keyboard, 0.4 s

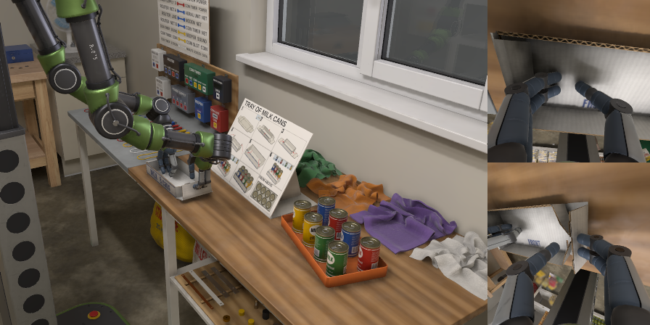R -151 770 1552, -23 91 34, 51 41 -76, 26, tips 0 -23 146, 12 21 147, -12 21 147. L -267 821 1721, -2 100 3, 57 3 -82, 20, tips 0 18 142, 12 -19 145, -12 -19 145. Base. Camera 1638, 1 41 91, 100 -1 0

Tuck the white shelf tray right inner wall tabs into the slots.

R> d1 r15 k3 l2 x2 L> z3
